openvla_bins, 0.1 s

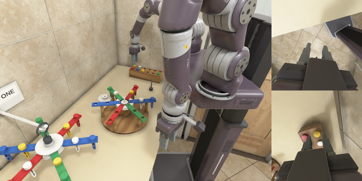R -8 -244 1333, 0 83 56, 51 -48 71, 34. L 115 185 580, 0 82 57, 72 -39 57, 38. Base. Camera 1465, 1 -83 -56

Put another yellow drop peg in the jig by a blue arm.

128 135 133 128 128 128 92 128 128 128 128 128 128 103 128 128 128
